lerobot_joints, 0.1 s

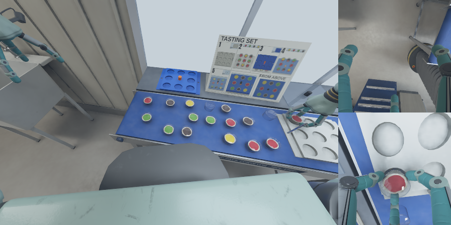R joints 96 88 -103 77 -119 100 12, 348 -666 31, 0 0 -100, -59 81 0, 47, tips 0 -30 145, 27 16 146, -28 16 146. L joints 125 52 -112 68 -120 130 -101, 520 457 271, 0 0 -100, 39 -92 0, 142, tips 0 82 147, 71 -41 147, -71 -41 147. Torso joints 360. Base. Camera 97 -7 505, 58 -5 -81, -8 -100 0
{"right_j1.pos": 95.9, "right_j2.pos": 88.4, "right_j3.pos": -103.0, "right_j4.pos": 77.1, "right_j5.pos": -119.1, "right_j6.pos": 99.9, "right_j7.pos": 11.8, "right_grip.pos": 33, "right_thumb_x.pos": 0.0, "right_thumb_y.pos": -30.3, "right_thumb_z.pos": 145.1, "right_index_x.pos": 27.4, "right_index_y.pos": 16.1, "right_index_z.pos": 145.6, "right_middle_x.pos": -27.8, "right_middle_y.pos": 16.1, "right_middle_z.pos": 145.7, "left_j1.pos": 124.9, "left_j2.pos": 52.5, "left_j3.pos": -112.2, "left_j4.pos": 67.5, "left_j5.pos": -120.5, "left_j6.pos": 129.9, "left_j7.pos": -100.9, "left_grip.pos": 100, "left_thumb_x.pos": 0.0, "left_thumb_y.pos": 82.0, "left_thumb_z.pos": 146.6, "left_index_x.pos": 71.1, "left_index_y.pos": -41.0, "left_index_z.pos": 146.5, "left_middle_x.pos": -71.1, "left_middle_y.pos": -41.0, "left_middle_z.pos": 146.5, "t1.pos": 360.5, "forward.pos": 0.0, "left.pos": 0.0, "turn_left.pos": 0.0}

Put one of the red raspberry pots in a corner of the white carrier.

{"right_j1.pos": 95.6, "right_j2.pos": 88.4, "right_j3.pos": -103.1, "right_j4.pos": 77.1, "right_j5.pos": -118.8, "right_j6.pos": 99.3, "right_j7.pos": 12.1, "right_grip.pos": 22, "right_thumb_x.pos": 0.0, "right_thumb_y.pos": -21.7, "right_thumb_z.pos": 142.3, "right_index_x.pos": 12.5, "right_index_y.pos": 10.0, "right_index_z.pos": 140.6, "right_middle_x.pos": -12.8, "right_middle_y.pos": 9.2, "right_middle_z.pos": 140.7, "left_j1.pos": 124.9, "left_j2.pos": 52.5, "left_j3.pos": -112.2, "left_j4.pos": 67.5, "left_j5.pos": -120.5, "left_j6.pos": 130.0, "left_j7.pos": -100.9, "left_grip.pos": 100, "left_thumb_x.pos": 0.0, "left_thumb_y.pos": 82.0, "left_thumb_z.pos": 146.6, "left_index_x.pos": 71.1, "left_index_y.pos": -41.0, "left_index_z.pos": 146.5, "left_middle_x.pos": -71.1, "left_middle_y.pos": -41.0, "left_middle_z.pos": 146.5, "t1.pos": 360.5, "forward.pos": 0.0, "left.pos": 0.1, "turn_left.pos": 0.0}
